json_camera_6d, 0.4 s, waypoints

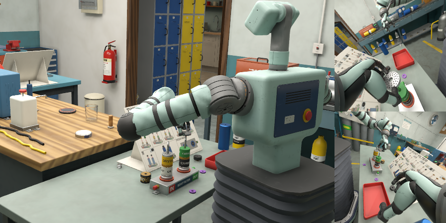R 350 19 1894, 2 99 -17, -99 0 -14, 36, tips 13 6 94, 13 73 95, 5 37 62. L 77 96 1680, 24 96 11, -40 20 -89, 25, tips 13 -14 90, 13 -65 91, 5 -38 52. Base. Camera 722, 4 -97 -26
{"right": {"position": [0.350, 0.019, 1.894], "rotation": [0.137, -0.172, -0.976, -0.990, -0.005, -0.138], "gripper": 0.036, "thumb": [0.013, 0.006, 0.094], "index": [0.013, 0.073, 0.095], "middle": [0.005, 0.037, 0.062]}, "left": {"position": [0.077, 0.096, 1.680], "rotation": [0.885, -0.166, -0.434, -0.400, 0.204, -0.894], "gripper": 0.025, "thumb": [0.013, -0.014, 0.090], "index": [0.013, -0.065, 0.091], "middle": [0.005, -0.038, 0.052]}, "base": [0.000, 0.000, 0.000]}

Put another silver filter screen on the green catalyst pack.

{"right": {"position": [0.350, 0.019, 1.894], "rotation": [0.137, -0.172, -0.976, -0.990, -0.005, -0.138], "gripper": 0.036, "thumb": [0.013, 0.006, 0.095], "index": [0.013, 0.073, 0.094], "middle": [0.005, 0.037, 0.061]}, "left": {"position": [0.075, 0.119, 1.687], "rotation": [0.885, -0.166, -0.434, -0.400, 0.204, -0.894], "gripper": 0.009, "thumb": [0.013, -0.017, 0.090], "index": [0.013, -0.060, 0.090], "middle": [0.005, -0.038, 0.052]}, "base": [0.000, 0.000, 0.000]}
